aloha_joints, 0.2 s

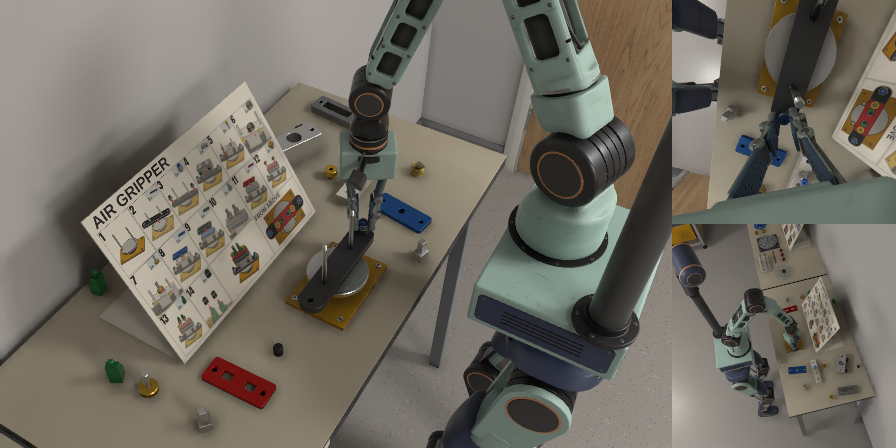R joints 17 28 18 135 -25 19 -99, 362 -4 94, 0 0 -100, 85 52 0, 17. Torso joints 436. Base. Camera -53 844 1054, 34 -61 -72, -87 -50 1
[0.301, 0.487, 0.311, 2.363, -0.430, 0.340, -1.734, 0.13, 0.436, 0.000, 0.000, 0.000]

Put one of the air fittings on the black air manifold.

[0.190, 0.476, 0.191, 2.365, -0.274, 0.316, -1.378, 0.07, 0.436, 0.000, 0.000, 0.000]
